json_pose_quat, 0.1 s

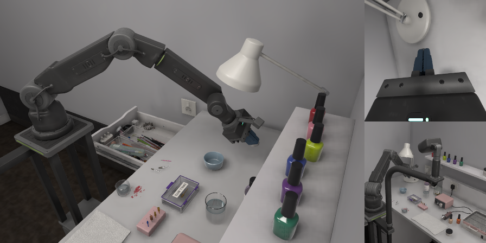R 588 322 123, 54 36 -76, 7 -92 -38, 1. Camera 808 -392 670, -48 69 -54, 84 54 -5
{"arm": {"position": [0.588, 0.322, 0.123], "rotation": [0.198, -0.938, 0.020, -0.283], "gripper": 0.001}}

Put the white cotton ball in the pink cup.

{"arm": {"position": [0.619, 0.332, 0.135], "rotation": [0.262, -0.899, 0.082, -0.340], "gripper": 0.002}}
